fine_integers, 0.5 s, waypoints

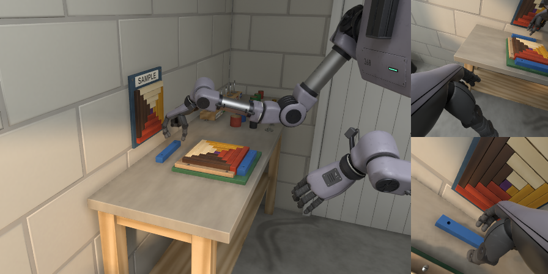R 625 -375 917, 3 -1 -100, 90 -44 3, 51, tips 15 14 125, 23 80 126, 5 79 125, -11 40 66, -27 37 59. L 236 68 930, -19 -63 -75, -96 -5 29, 96, tips 15 12 123, 26 -105 124, 5 -106 125, -16 -106 122, -40 -102 103. Base. Camera 609 859 1387, -8 -93 -36, -100 7 2
62535,-37512,91743,26441,16446,273,5083,1548,1371,12463,2350,8020,12569,500,7887,12525,-1129,3990,6568,-2702,3750,5939,23633,6827,92954,18683,-15937,3768,9600,1502,1199,12308,2592,-10544,12443,500,-10621,12530,-1611,-10633,12169,-3972,-10203,10318,0,0,0

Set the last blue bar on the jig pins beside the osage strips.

63518,-37785,91543,25997,16704,524,4626,1501,1507,12462,2333,7750,12570,500,7732,12522,-1121,3966,6550,-2691,3707,5892,23560,6889,92961,18682,-15939,3770,9600,1500,1195,12310,2592,-10540,12444,500,-10617,12531,-1611,-10632,12169,-3972,-10201,10319,-21,-4,3
